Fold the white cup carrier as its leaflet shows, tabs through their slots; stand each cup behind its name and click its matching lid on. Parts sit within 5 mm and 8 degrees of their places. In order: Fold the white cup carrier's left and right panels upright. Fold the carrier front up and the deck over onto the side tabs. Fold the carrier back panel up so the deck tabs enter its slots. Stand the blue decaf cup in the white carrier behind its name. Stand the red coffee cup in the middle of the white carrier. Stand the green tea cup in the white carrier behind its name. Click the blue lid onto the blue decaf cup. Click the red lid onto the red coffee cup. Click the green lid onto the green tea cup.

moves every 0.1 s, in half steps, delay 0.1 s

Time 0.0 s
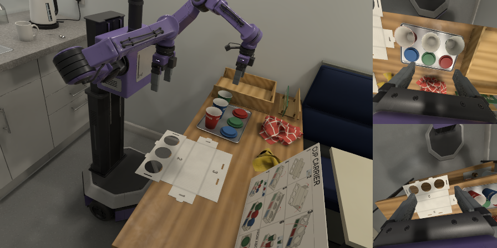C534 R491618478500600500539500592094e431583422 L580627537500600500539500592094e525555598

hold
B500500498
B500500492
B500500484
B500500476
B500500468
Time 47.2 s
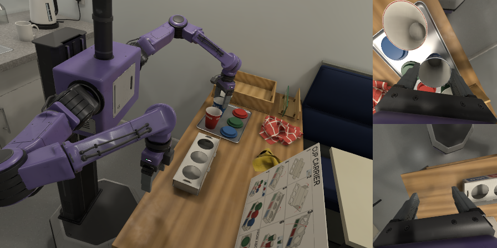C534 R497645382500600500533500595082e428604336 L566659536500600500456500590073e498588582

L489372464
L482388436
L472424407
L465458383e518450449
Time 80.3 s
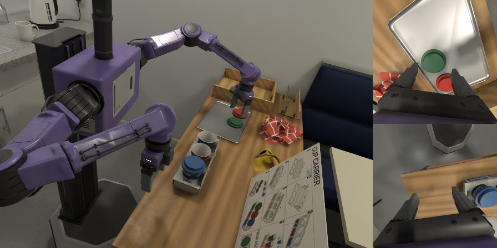C534 R497645382500600500533500595082e428604336 L589665528499600500456500590080e516589562

L568520630e517548493
L551514598e518542491
L530508559
L515504525
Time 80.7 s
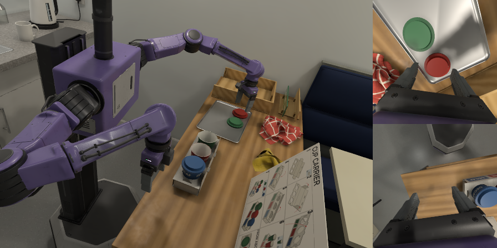C534 R497645382500600500533500595082e428604336 L599668547499600500456500590080e518596562

L505500507
hold
hold
hold
L499524502
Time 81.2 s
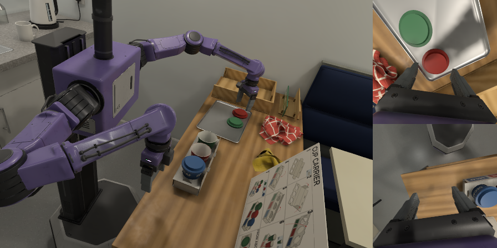C534 R497645382500600500533500595082e428604336 L600668549500600500456500590080e519598561

L496546503
L496562503
L498560504
L499544502
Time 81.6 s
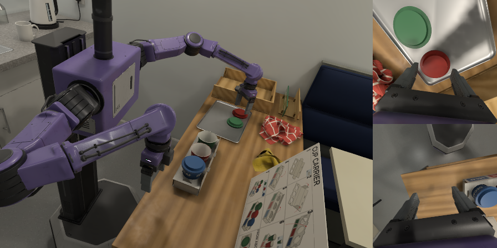C534 R497645382500600500533500595082e428604336 L600675549500600500456500590080e519599561

L500526500
hold
hold
hold
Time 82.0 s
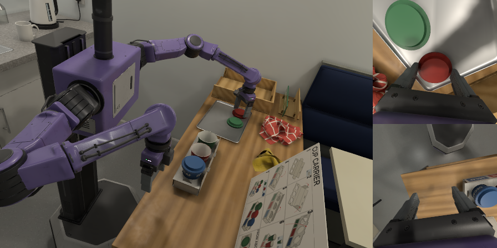C534 R497645382500600500533500595082e428604336 L600679549500600500456500590080e520602561

L500500500500500500497
hold
hold
L500500500500500500497
hold
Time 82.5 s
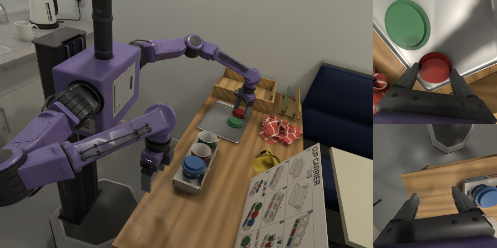C534 R497645382500600500533500595082e428604336 L600679549500600500456500590077e520602561

L500500500500500500497
hold
L500500500500500500497
hold
L500500500500500500497
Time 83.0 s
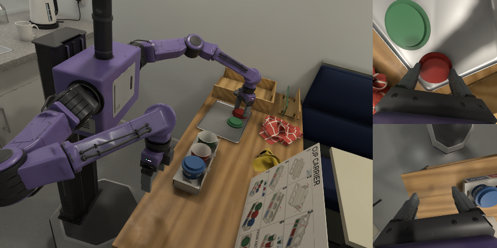C534 R497645382500600500533500595082e428604336 L600679549500600500456500590070e520602561

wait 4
L493460488
L484422473
L469404445e474440521
L452412419e473442520
L440434398e476446513
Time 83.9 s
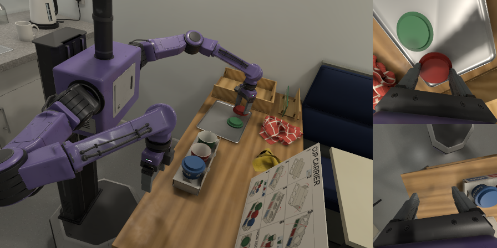C534 R497645382500600500533500595082e428604336 L598671546500600500456500590070e518596562

L434452384e480452506
L430466378
L429474375
L427478374
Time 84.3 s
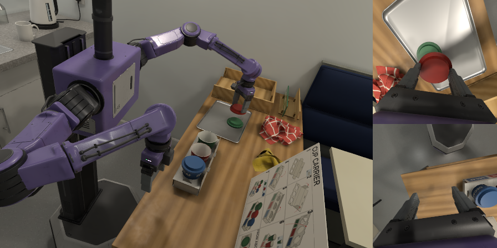C534 R497645382500600500533500595082e428604336 L589662529500600500456500590070e514588564

L427482374e499464471
L427484374e501466465
L427484374e505468458
L428482372e506466450
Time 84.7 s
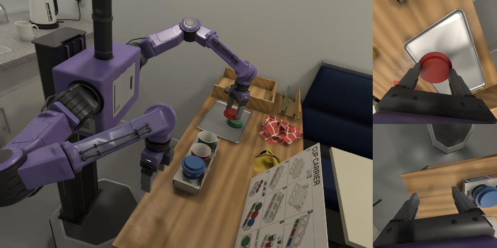C534 R497646382500600500533500595082e428604336 L578659510500600500456500590070e514582560

L427482374e505466443
L429482375e506468436
L429482375e504470431
L429482375e504472427
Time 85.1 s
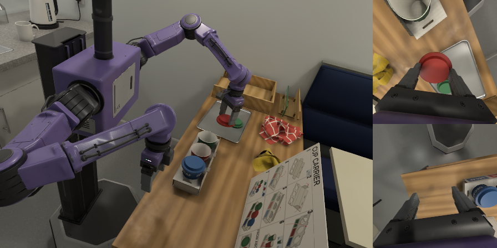C534 R497646382500600500533500595082e428604336 L566656490500600500456500590070e515577551

L427482374e502474421
L427482374e500476416
L429482375e498478412
L429482375e495482409
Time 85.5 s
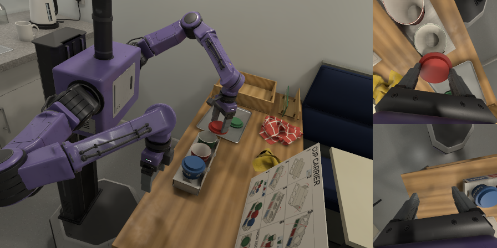C534 R497645382500600500533500595082e428604336 L555653470500600500456500590070e515572539

L429482375e489484406
L429482375e487490403
L431482380e483494405
L447488411
